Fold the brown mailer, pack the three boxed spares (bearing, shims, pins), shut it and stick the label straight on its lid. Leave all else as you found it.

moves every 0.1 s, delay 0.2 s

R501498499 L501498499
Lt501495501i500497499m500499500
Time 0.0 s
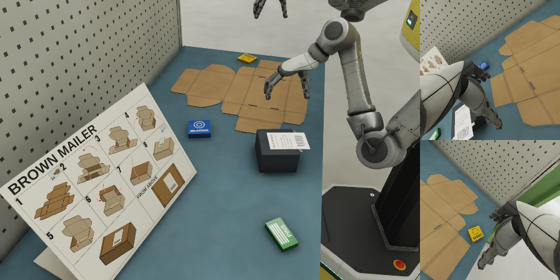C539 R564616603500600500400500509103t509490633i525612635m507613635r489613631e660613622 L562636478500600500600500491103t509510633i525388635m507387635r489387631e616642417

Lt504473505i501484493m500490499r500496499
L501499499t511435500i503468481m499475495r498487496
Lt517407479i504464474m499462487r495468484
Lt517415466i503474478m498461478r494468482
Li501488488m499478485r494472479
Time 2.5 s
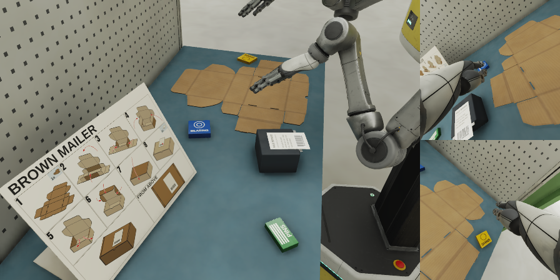C539 R558617591505600492401506510037t530605601i529651609m505665610r481657605e649611622 L562636478500600500600500491038t530396601i528349609m505335610r481344605e616643417

R479494438496506490500e445475490
R482493442498508491500e447471489
R486493449501510492500e451469488
R489493458504510493500e456467487
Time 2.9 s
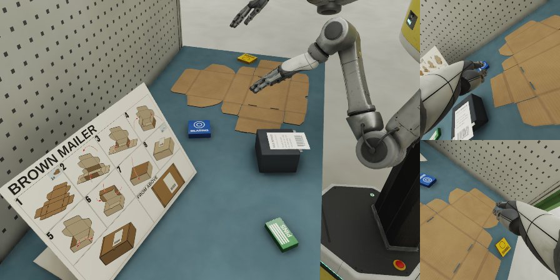C539 R548616566518597483403521516037t530605601i529651609m505665610r481657605e627603618 L562636478500600500600500491038t530396601i528349609m505335610r481344605e616642417

R492493468505510495500e463467488
R494493476505509497500e471472489
R496494484505508498500e478478491
R498495490504506499500e485484493
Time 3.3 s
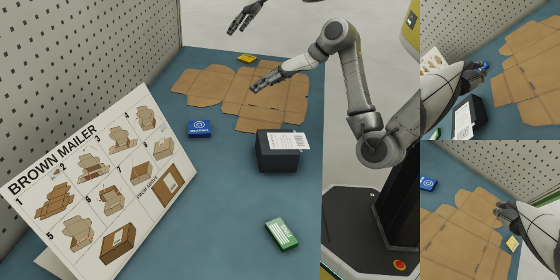C539 R544614549526595485410530531037t530605601i529651609m505665610r481657605e608589613 L562636478500600500600500491038t530396601i528349609m505335610r481344605e616642418

R499496494e492492496
R500497497501501500500e497498498
R501498499
hold
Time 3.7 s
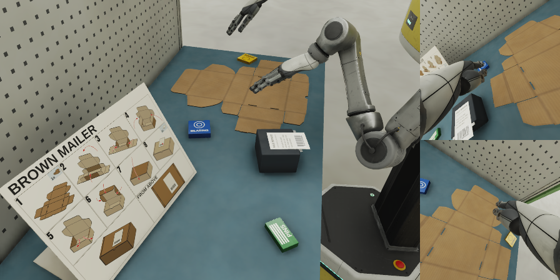C539 R542613544527596488413529540037t530605601i529651609m505665610r481657605e601581610 L562636478500600500600500491038t530396601i528349609m505335610r481344605e616642418

hold
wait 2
R502497499
R502496498
hold
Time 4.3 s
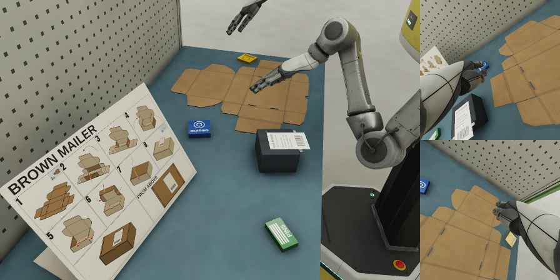C539 R542613544527596488413529540037t530605601i529651609m505665610r481657605e601581610 L562636478500600500600500491038t530396601i528349609m505335610r481344605e616642418

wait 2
L500499499500501500500
L496500500498504500500
L490503501495509499500e487492489
L482507501492515497500e476484482
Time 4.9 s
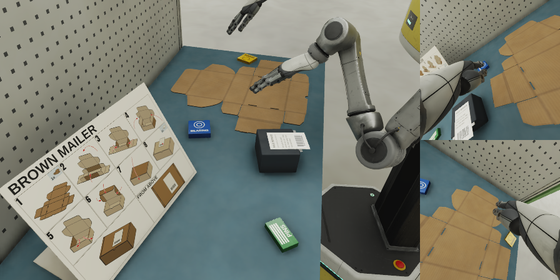C539 R542612544527596488413529540037t530605601i529651609m505665610r481657605e601581610 L562636478500600500600500491038t530396601i528349609m505335610r481344605e616642417

L474510498489520495500e467476476
L466510494487523494500e460468471
L459507488487525492500e456459467
L455501480489525490500e455450465
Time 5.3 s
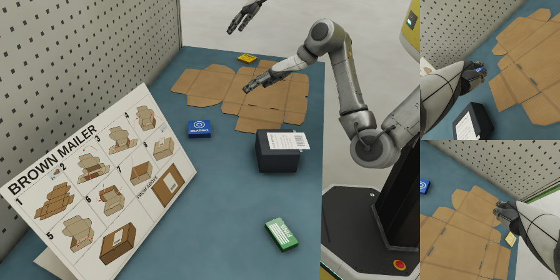C539 R542612544527596488413529540037t530605601i529651609m505665610r481657605e601581610 L555639478503599488596493472038t530396601i528348609m505335610r481344605e607636412

L452492472491523489500e457442463
L451482466495520489500e461437464
L452471464499516490500e467434466
L456461464503512491500e474435469
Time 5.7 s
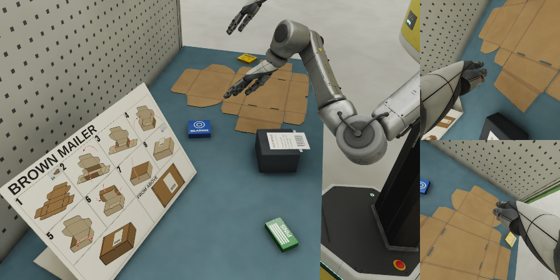C539 R542612544527596488413529540037t530605601i529651609m505665610r481657605e601581610 L537640470510594468579473444038t530396601i528348609m505335610r481344605e588617398

L462454467507509493500e482439473
L469453471509507495500e489447477
L476456477509505497500e493455482
L484464483508502498500e496468488
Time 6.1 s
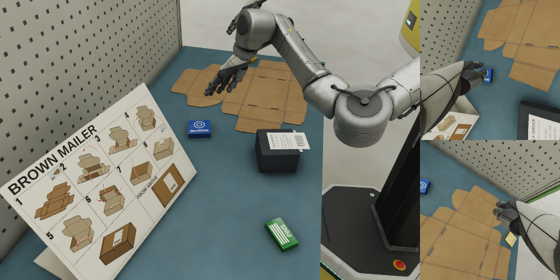C539 R542612544527596488413529540037t530605601i529651609m505665610r481657605e601581610 L519627456516593467562465430038t530396601i528348609m505335610r481344605e577590386

L490476490505501499500e498482494
L496488495e499494499
Le500501501
hold
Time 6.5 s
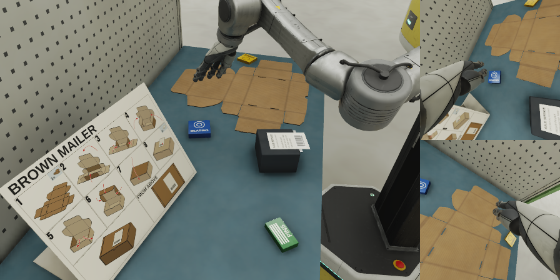C539 R542612544527596488413529540037t530605601i529651609m505665610r481657605e601581610 L511613449518595476557470424038t530396601i528348609m505335610r481344605e575575379

hold
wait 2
L502497500
hold
L502497500
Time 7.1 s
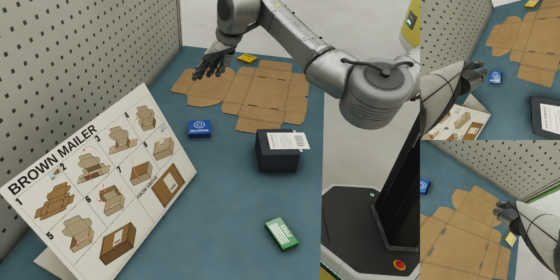C539 R542612544527596488413529540037t530605601i529651609m505665610r481657605e601581610 L511613449518596476557471424038t530396601i528348609m505335610r481344605e575575379

hold
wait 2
B498497502
B494490505
B489481510
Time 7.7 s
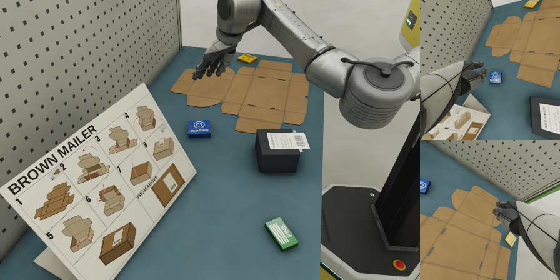C539 R542612544527596488413529540037t530605601i529651609m505665610r481657605e601581610 L511612449518596476557470424038t530396601i528348609m505335610r481344605e575574379

B483473515
R504498504 B478465519
B474457522
B471451526
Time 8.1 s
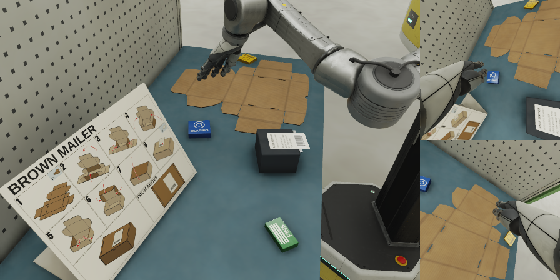C539 R545612546527596489412529538037t530605601i529651609m505665610r481657605e602581614 L516613450518596477559471425038t530396601i528348609m505335610r481344605e583574382

B468446529
B466442531
B464439533
B463437533
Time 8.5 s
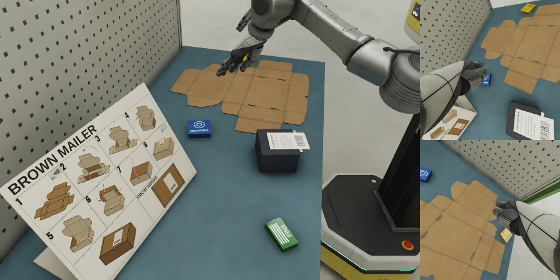C539 R554612554528596491410529532037t530605601i529651609m505665610r481657605e606581626 L533612457520596478564471429038t530396601i528348609m505335610r481344605e603574394

B462436534
B463438533
B465441532
B467444529
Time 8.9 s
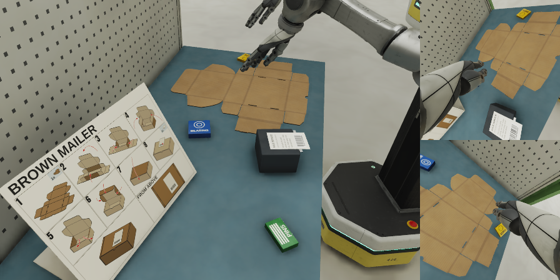C539 R565612566529596493407529523037t530605601i529651609m505665610r481657605e610581643 L553612468522596480571471436038t530396601i528348609m505335610r481344605e629575411

B470449527
B473455524
B477462521
B481469517
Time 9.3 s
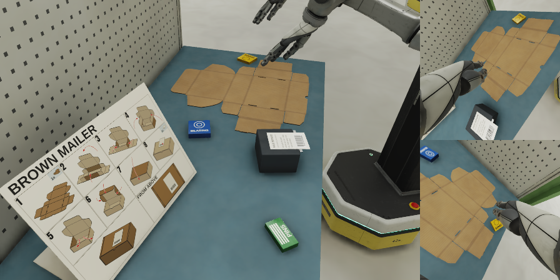C539 R574612579529596496406529515037t530605601i529651609m505665610r481657605e612581658 L570612479523596482576470442038t530396601i528348609m505335610r481344605e650575429

B486478512
L501499498 B492487507
hold
hold
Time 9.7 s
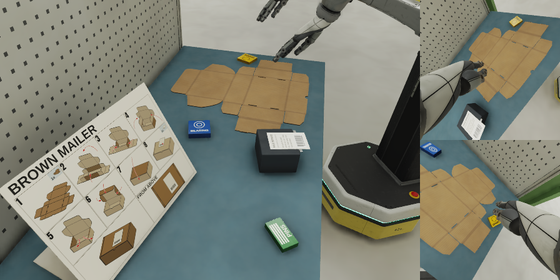C539 R578612586529596497405529510037t530605601i529651609m505665610r481657605e612581666 L579612486524596483579470446038t530396601i528348609m505335610r481344605e662575440

hold
hold
hold
hold
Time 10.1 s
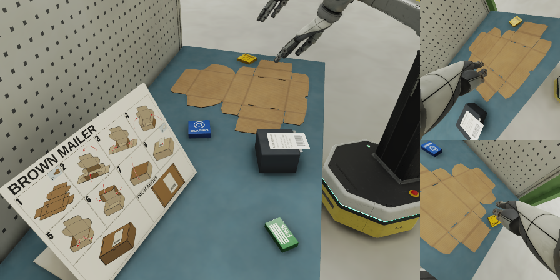C539 R578612585529596497405529510037t530605601i529651609m505665610r481657605e612581667 L580613486525596483579470446038t530396601i528348609m505335610r481344605e663575441

hold
hold
hold
hold
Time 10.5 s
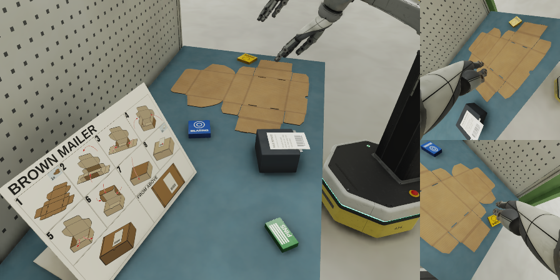C539 R579612586529596497405529510037t530605601i529651609m505665610r481657605e612581667 L580612486524596483579470446038t530396601i528348609m505335610r481344605e663574441

hold
R502502501e500506499 L502501500e498506502
R501509501e500513499 L501509500e498513502
R501516500e500520498 L501516500e498520502
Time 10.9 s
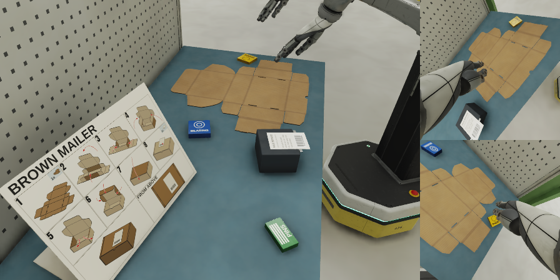C539 R578612586529596497405529510037t530605601i529651609m505665610r481657605e612581667 L580612486524596483579470446038t530396601i528348609m505335610r481344605e663574441

R500517500e500521498 L501518500e498521502
R501513500e500517498 L501513500e498517502
hold
hold
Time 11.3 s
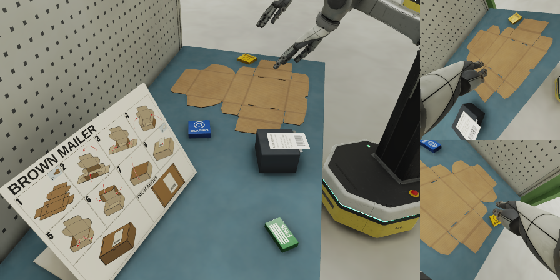C539 R578619586529596497405529510037t530605601i529651609m505665610r481657605e612587667 L580619486525596483579470446038t530396601i528348609m505335610r481344605e663580441

hold
hold
hold
R500515500e502499504 L486515498
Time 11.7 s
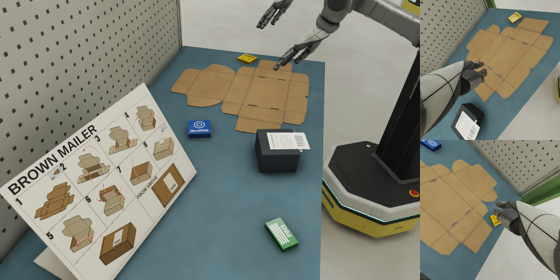C539 R579620586529596497405529510037t530605601i529651609m505665610r481657605e612588667 L580620486524596483579470446038t530396601i528348609m505335610r481344605e663582441

R501530501e504502506 L472531495i501497496
R500539502e507513506 L465540494
R500540502e508521502 L464539493
R500539501 L464539493i500497496
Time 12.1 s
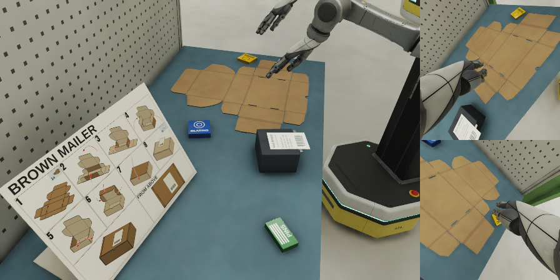C539 R579628586529596498405529510037t530605601i529651609m505665610r481657605e613588669 L573628485525595484579470446038t530396601i529348609m505335610r481344605e660584444

R501538501 L465538493
R502539501 L466538494
R501538501 L467537494
R501535501 L473535495
